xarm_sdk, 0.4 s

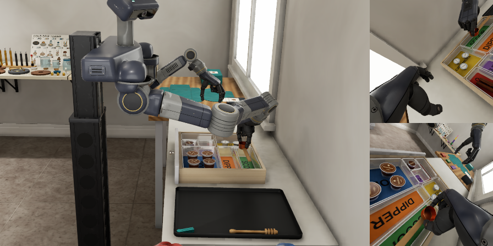R 511 88 885, 0 0 -100, -39 92 0, 21, tips 15 23 124, 15 72 125, 6 45 62, -10 43 56, -22 41 51. L 397 422 982, 0 0 -100, -97 26 0, 70, tips 15 -4 124, 24 -89 126, 6 -89 125, -10 -40 66, -21 -39 60. Base. Camera 211 -1525 1531, 3 94 -33, 100 -2 2
right.set_servo_cartesian([510.8, 87.6, 884.6, -179.8, -0.2, -156.8])
right.set_gripper_position(182)
right.move_thumb(15.4, 23.1, 124.0)
right.move_index(15.4, 72.2, 125.1)
right.move_middle(6.5, 45.2, 62.3)
right.move_ring(-10.1, 42.9, 56.0)
right.move_little(-21.8, 41.3, 51.0)
left.set_servo_cartesian([397.4, 421.6, 981.6, -180.0, 0.0, -105.0])
left.set_gripper_position(624)
left.move_thumb(15.0, -3.9, 124.5)
left.move_index(24.0, -89.3, 125.7)
left.move_middle(6.3, -89.4, 125.3)
left.move_ring(-9.6, -40.3, 66.0)
left.move_little(-21.4, -39.4, 59.5)
base.move(0.0, 0.0, 0.0)

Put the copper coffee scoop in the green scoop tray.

right.set_servo_cartesian([521.1, 103.4, 875.0, -179.7, 0.2, -157.9])
right.set_gripper_position(49)
right.move_thumb(16.6, 38.7, 120.0)
right.move_index(17.3, 55.1, 120.9)
right.move_middle(6.5, 44.4, 62.9)
right.move_ring(-10.2, 43.2, 55.8)
right.move_little(-21.3, 40.9, 51.3)
left.set_servo_cartesian([397.3, 421.1, 982.2, -179.9, 0.0, -105.0])
left.set_gripper_position(625)
left.move_thumb(15.1, -3.8, 124.4)
left.move_index(24.0, -89.5, 125.7)
left.move_middle(6.2, -89.9, 125.2)
left.move_ring(-9.7, -40.4, 66.2)
left.move_little(-21.2, -39.4, 59.5)
base.move(-0.2, 0.1, 0.0)
